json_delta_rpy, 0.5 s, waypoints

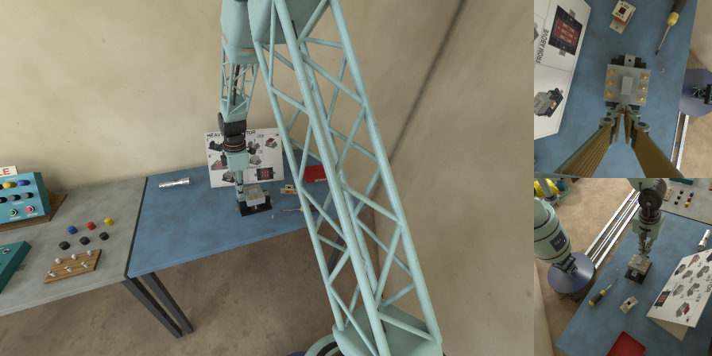R 746 63 109, 0 0 -100, -100 2 -1, 7. Base. Head -20 38. Camera 62 180 725, 74 -27 -61, -34 -94 0

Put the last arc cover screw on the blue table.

{"arm": {"position": {"x": -39.1, "y": 31.7, "z": 7.7}, "rotation": {"roll": 0.0, "pitch": 0.2, "yaw": 0.0}, "grip": 0.00}}
